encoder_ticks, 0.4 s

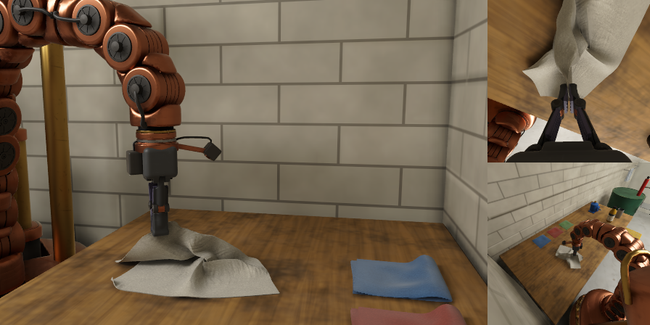R joints -36 4 2 22 -3 26 -45, 422 249 81, 0 0 -100, 99 -16 0, 2. Torso joints 445. Camera 1121 -24 297, -84 52 -15, 53 85 0
1643,2099,2067,2298,2010,2347,1535,2,445

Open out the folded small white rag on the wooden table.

1646,2097,2080,2308,1986,2336,1483,0,445
